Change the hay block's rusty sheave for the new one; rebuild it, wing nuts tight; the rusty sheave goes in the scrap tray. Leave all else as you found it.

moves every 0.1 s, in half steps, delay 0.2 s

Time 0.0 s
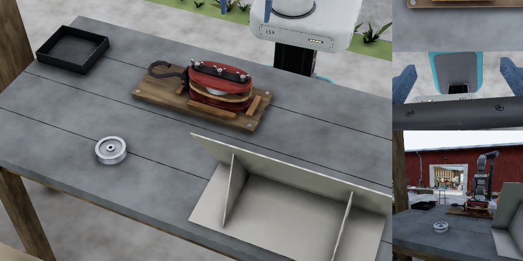C547 R529730564500600500406500534110e568645644

hold
B503500498
B511500493
B520500485
B529499476
B538499468
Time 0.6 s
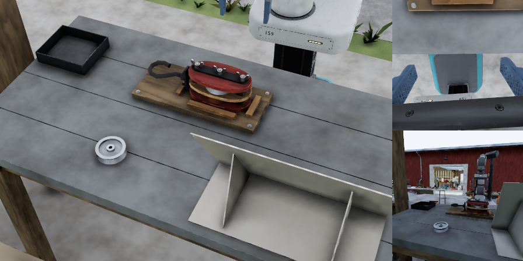C547 R527729560500600500406500535110e566645640

R498500500 B544499462
B547498458
B547498455
B546497456
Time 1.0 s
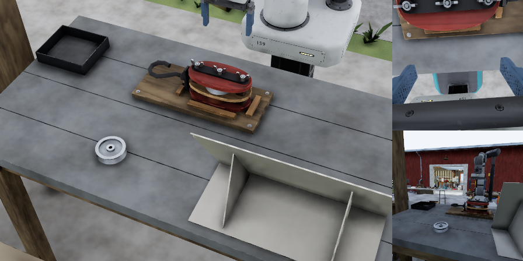C547 R513730547501600500409501541110e558645624

B541496460
B534496466
B525495477
B515494490
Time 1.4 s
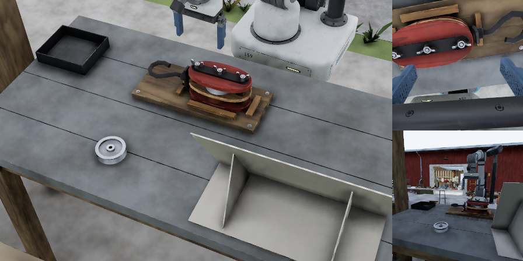C547 R494730537501600500414501550110e548645609

hold
hold
hold
R500500498
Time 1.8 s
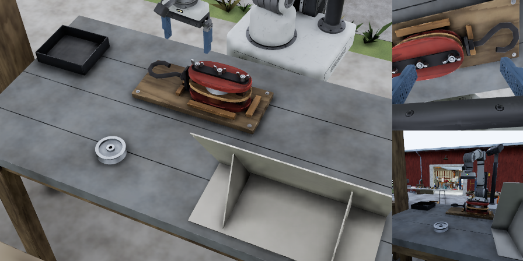C547 R491730536501600500415501552110e546645606

hold
hold
hold
hold
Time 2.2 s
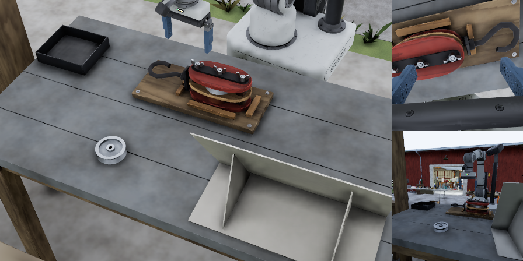C547 R491730536500600500415501552110e546645607

R506500501500490500500 B500500500
R514502503500478500500
R528502504500462500500
R538504504500446500500
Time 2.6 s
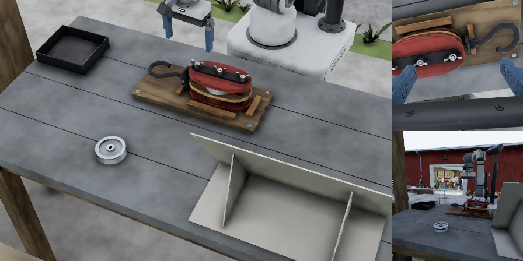C547 R493730536500600500411500546110e547645607

R544504506500436500500
R544506506500432500500
R544506506500434500500
R540504505500440500500
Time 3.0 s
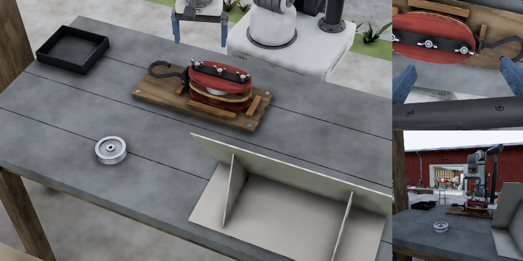C547 R501731537500600500400500502110e550645611

R530502504500454500500
R520502502500472500500
R510502502500486500500
hold
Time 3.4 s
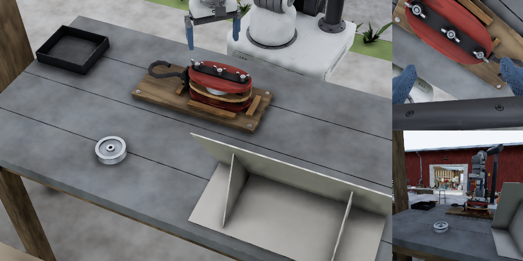C547 R508732538500600500405500468110e553644615

hold
hold
R508506492500490498460
R520514482500476498460
R536524469500454500460
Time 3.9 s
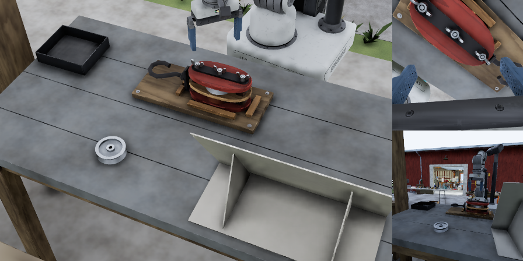C547 R509732538500600500406500465110e553644614

R548534459500436500460
R553538454500428500460
R551538454500428500460
R542532466498442500464
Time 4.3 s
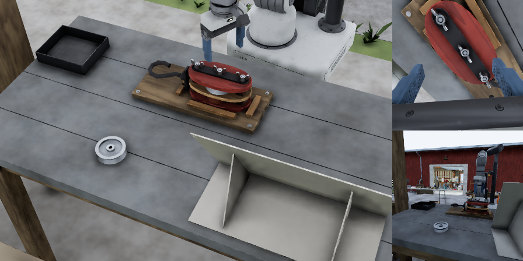C547 R517738531500600500426500432080e551645609

R530528476498460500500
R518528485498478500500
R508528492
R502518498
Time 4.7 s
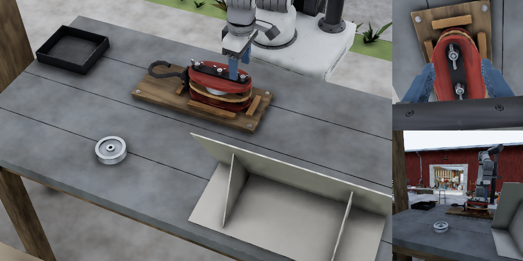C547 R525745524500600500457500410051e550645603

hold
hold
hold
R476500505
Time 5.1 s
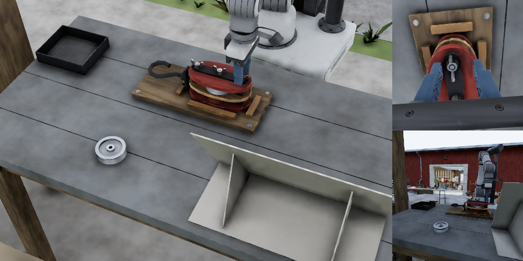C547 R526748523500600500459500409040e549645602

R456498507
R459498493
R477500474
R494502462502500500500
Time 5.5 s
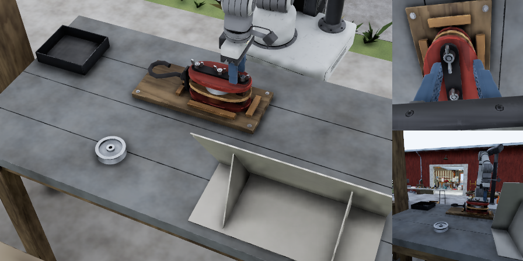C547 R520748524500600499458500409040e548646601

R502500453
R522500466
R538500484
R545498489
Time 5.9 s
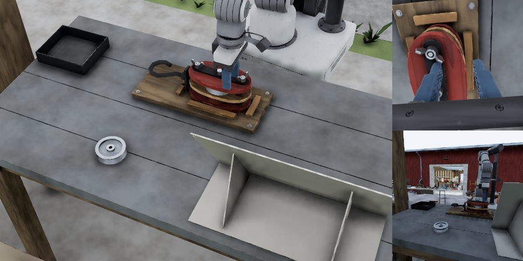C547 R519748516500600501459501409040e546647594

R545498489
R534500505
R521500527
R507500541
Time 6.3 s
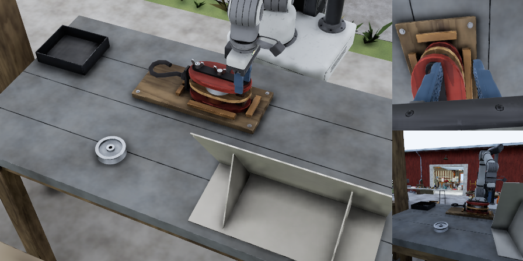C547 R528748514500600500459500409040e548647595

R497500542
R479500530
R462500516
R454500512
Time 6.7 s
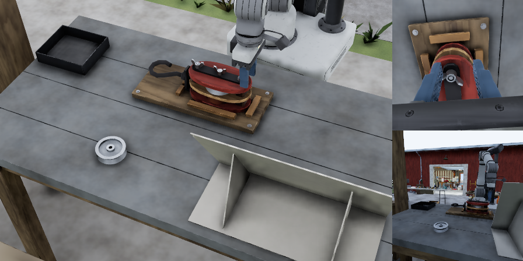C547 R528748522500600500458500409040e549646601

R457498511
R468498495
R481500473
R493500459
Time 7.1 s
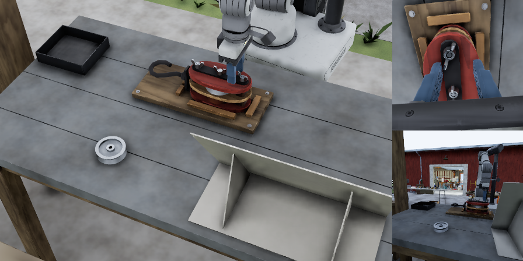C547 R520748524501600500458500409040e548646601

R505500458
R523500470
R538498484
R545498489
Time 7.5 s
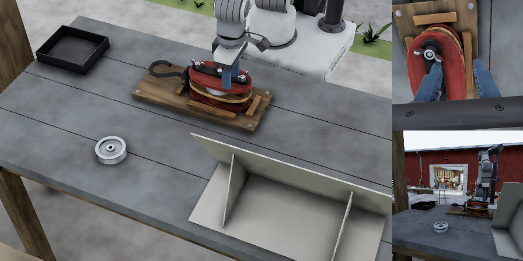C547 R519748516500600501458501409040e546647595

R543498489
R534500505
R521500525
R507500541
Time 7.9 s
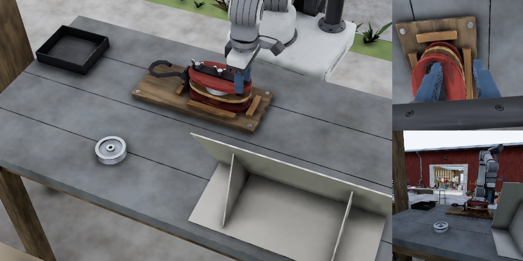C547 R528747514500600500459500409040e548647595

R496500544
R479498532
R462498516
R455500511
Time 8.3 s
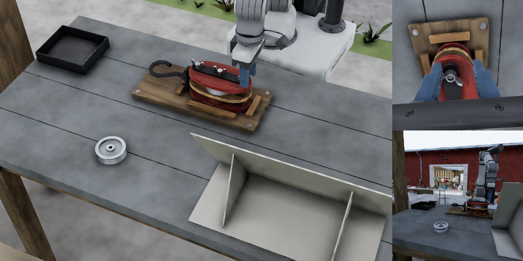C547 R528747522500600500458500409040e549646602

R457500511
R468500495
R481500475
R493500459
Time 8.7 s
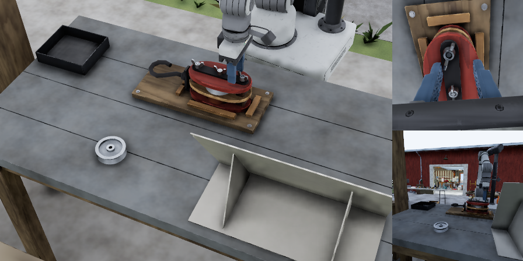C547 R520747524501600500458500409040e548646601

R504498456
R521500470
R538500486
R547498490
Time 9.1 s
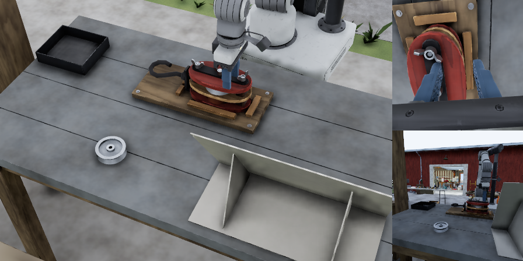C547 R519747516500600501458501409040e546647595

R545498489
R532500505
R519500527
R507500541
